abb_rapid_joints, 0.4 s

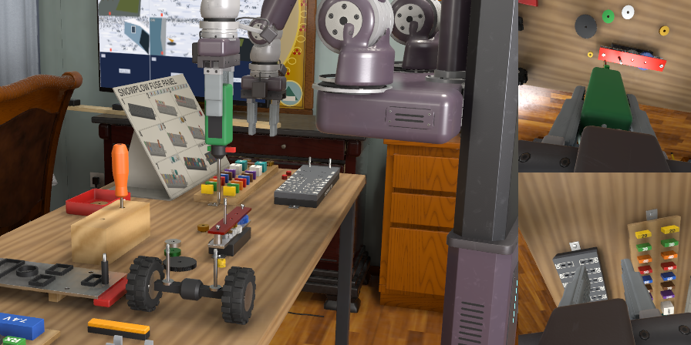R joints -3 7 59 87 1 27 -98, 395 -171 184, 0 0 -100, 98 19 0, 40. L joints 0 -5 31 125 0 29 11, 308 191 283, -1 0 -100, 19 -98 0, 46. Torso joints 839. Base. Camera -332 1338 461, 43 -88 -22, -90 -44 2
T_ROB_R: MoveAbsJ [-2.9,7.2,58.8,86.9,0.5,26.8,-98.4], vmax, fine, tool0;
T_ROB_R: g_MoveTo 39.5;
T_ROB_L: MoveAbsJ [0.3,-5.2,31.5,124.9,-0.3,29.1,10.7], vmax, fine, tool0;
T_ROB_L: g_MoveTo 46.2;
Set_torso [839.4];
Set_base [0.0,0.0,0.0];

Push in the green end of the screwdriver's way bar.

T_ROB_R: MoveAbsJ [-2.9,7.0,58.9,87.0,0.5,26.7,-98.3], vmax, fine, tool0;
T_ROB_L: MoveAbsJ [0.9,-2.7,34.9,125.0,-0.5,23.1,10.3], vmax, fine, tool0;
T_ROB_L: g_MoveTo 36.0;
Set_base [0.1,0.1,0.0];
